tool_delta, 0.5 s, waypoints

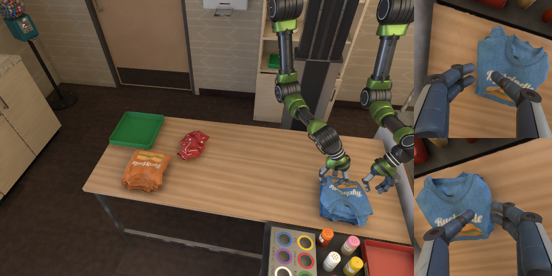R 470 1025 669, -4 98 -19, -92 3 38, 26, tips 0 -22 145, 12 20 146, -12 20 147. L 637 1025 633, -5 98 -19, -100 -4 5, 26, tips 0 22 146, 12 -21 147, -12 -21 147. Base. Camera 1190, -4 73 68, 100 6 0

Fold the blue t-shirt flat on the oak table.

R545483541497482500501t500502500i500500500m500501500 L546512541503481500499t500499500i500501500m500500500 B500500500
